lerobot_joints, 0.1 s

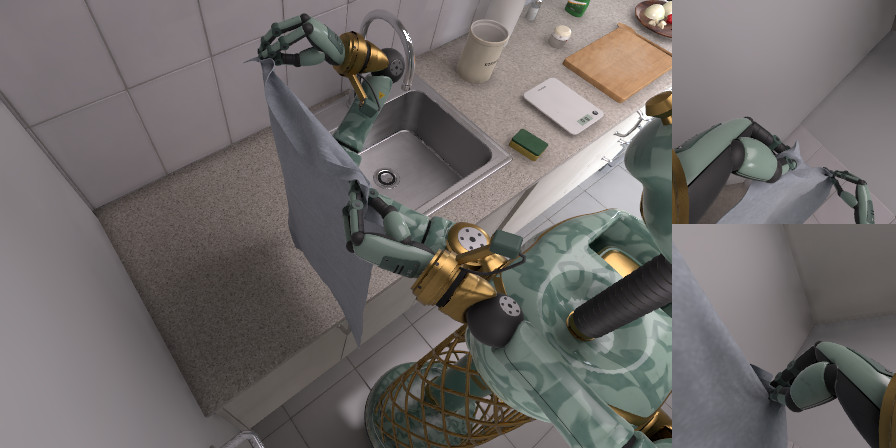R joints 97 58 -134 97 39 106 144, 209 -541 1480, 89 -40 -22, 20 -9 98, 0, tips 12 32 104, 18 40 105, 4 38 105. L joints 141 -7 91 87 30 21 19, 245 -280 1478, -36 -93 6, -93 36 -5, 0, tips 14 -40 102, 19 -46 107, 4 -31 101. Torso joints 831. Camera 453 -81 1867, -35 -39 -85, -80 60 5
{"right_j1.pos": 97.2, "right_j2.pos": 58.2, "right_j3.pos": -133.6, "right_j4.pos": 97.1, "right_j5.pos": 39.1, "right_j6.pos": 106.2, "right_j7.pos": 144.3, "right_grip.pos": 0, "right_thumb_x.pos": 12.2, "right_thumb_y.pos": 32.0, "right_thumb_z.pos": 104.3, "right_index_x.pos": 18.0, "right_index_y.pos": 39.5, "right_index_z.pos": 104.6, "right_middle_x.pos": 3.6, "right_middle_y.pos": 37.5, "right_middle_z.pos": 105.1, "left_j1.pos": 140.7, "left_j2.pos": -6.7, "left_j3.pos": 91.2, "left_j4.pos": 87.3, "left_j5.pos": 30.4, "left_j6.pos": 20.6, "left_j7.pos": 19.4, "left_grip.pos": 0, "left_thumb_x.pos": 14.4, "left_thumb_y.pos": -40.0, "left_thumb_z.pos": 102.5, "left_index_x.pos": 18.8, "left_index_y.pos": -45.9, "left_index_z.pos": 106.6, "left_middle_x.pos": 4.2, "left_middle_y.pos": -31.4, "left_middle_z.pos": 101.3, "t1.pos": 830.9}

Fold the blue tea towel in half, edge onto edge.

{"right_j1.pos": 96.0, "right_j2.pos": 70.5, "right_j3.pos": -135.3, "right_j4.pos": 93.5, "right_j5.pos": 49.1, "right_j6.pos": 109.5, "right_j7.pos": 150.9, "right_grip.pos": 0, "right_thumb_x.pos": 18.4, "right_thumb_y.pos": 67.9, "right_thumb_z.pos": 82.1, "right_index_x.pos": 13.9, "right_index_y.pos": 15.4, "right_index_z.pos": 89.6, "right_middle_x.pos": 4.8, "right_middle_y.pos": 25.4, "right_middle_z.pos": 97.0, "left_j1.pos": 145.9, "left_j2.pos": -5.6, "left_j3.pos": 91.4, "left_j4.pos": 91.4, "left_j5.pos": 35.6, "left_j6.pos": 19.0, "left_j7.pos": 20.2, "left_grip.pos": 0, "left_thumb_x.pos": 18.2, "left_thumb_y.pos": -69.6, "left_thumb_z.pos": 82.3, "left_index_x.pos": 14.1, "left_index_y.pos": -16.0, "left_index_z.pos": 89.4, "left_middle_x.pos": 4.8, "left_middle_y.pos": -25.9, "left_middle_z.pos": 97.0, "t1.pos": 830.1}
